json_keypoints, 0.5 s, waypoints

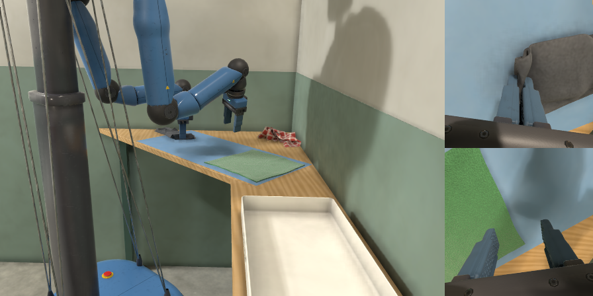R 438 -227 932, 19 24 -95, 27 92 28, 59. L 490 105 819, 8 10 -99, 62 77 13, 8. Base. Camera -634 -1099 1241, 73 62 -28, 65 -76 2
{"right": {"points": [415.6, -256.0, 1046.7, 427.1, -263.5, 921.2, 448.6, -191.1, 943.5]}, "left": {"points": [480.0, 93.4, 937.6, 498.4, 115.6, 820.3, 481.2, 94.3, 816.8]}, "base": [0.0, 0.0, 0.000]}

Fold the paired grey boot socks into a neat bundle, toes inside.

{"right": {"points": [415.8, -255.8, 1046.9, 427.3, -263.3, 921.3, 448.9, -191.0, 943.6]}, "left": {"points": [476.6, 112.6, 973.1, 496.6, 132.0, 855.7, 484.0, 109.8, 852.7]}}
